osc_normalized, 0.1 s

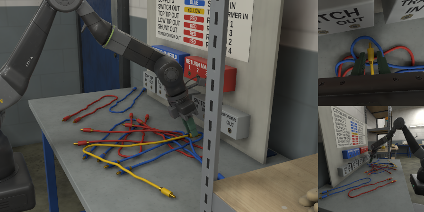R 666 -191 45, 39 -3 -92, -8 -100 0, 25. Base. Camera 60 -1128 498, 44 84 -31, 89 -46 1

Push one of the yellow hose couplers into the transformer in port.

[0.002, -0.002, -0.020, 0.000, 0.000, 0.000, 0.55, 0.000, 0.000, 0.000]
